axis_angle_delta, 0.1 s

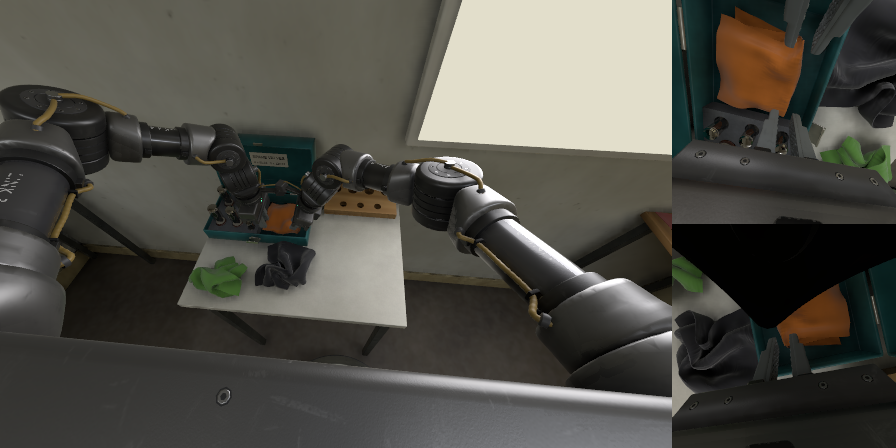R 549 174 69, 6 45 -89, 100 -1 7, 16. L 549 270 69, 7 -3 -100, -100 0 -7, 17. Base. Head 5 55. Camera 122 7 691, 57 5 -82, 9 -100 0

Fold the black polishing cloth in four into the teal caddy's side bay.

right position: 0.1 0.0 1.6; rotation: 0.06 -1.00 0.06 0.9
left position: 0.1 0.0 1.6; rotation: 0.05 -1.00 0.01 1.2
base: 0.0 0.0 0.0
head: 0.1 0.0
